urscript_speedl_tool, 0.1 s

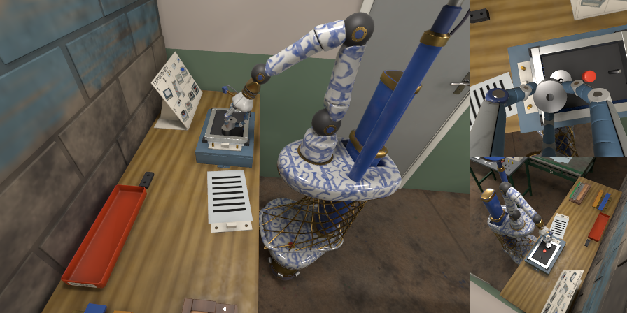R 2 591 863, -43 90 8, 65 25 72, 43, tips 0 -28 146, 27 16 146, -25 16 146. Base. Camera 1612, 2 68 73, 100 -3 0

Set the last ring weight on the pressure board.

speedl(in_tool([0.172, 0.153, 0.023, -0.36, -0.08, 0.36]), a=5)
rq_move(203)
set_thumb([0.000, 0.000, 0.000])
set_index([0.000, 0.000, 0.000])
set_middle([0.000, 0.000, 0.000])
set_base([0.000, 0.000, 0.00])
